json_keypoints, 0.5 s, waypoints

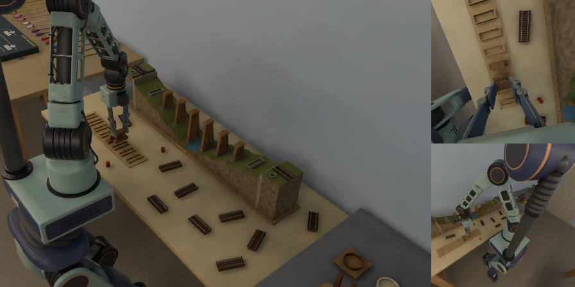R 323 242 80, 1 1 -100, 100 1 1, 34. Base. Camera -370 -1013 1112, 54 58 -61, 76 -65 6
{"arm": {"points": [322.3, 241.1, 200.2, 296.2, 241.6, 80.0, 350.3, 242.0, 80.4]}, "base": [0.0, 0.0, 0.000]}

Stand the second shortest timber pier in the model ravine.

{"arm": {"points": [472.8, 308.3, 294.8, 450.8, 307.7, 174.7, 495.9, 308.0, 174.9]}, "base": [-0.1, 0.0, 0.000]}
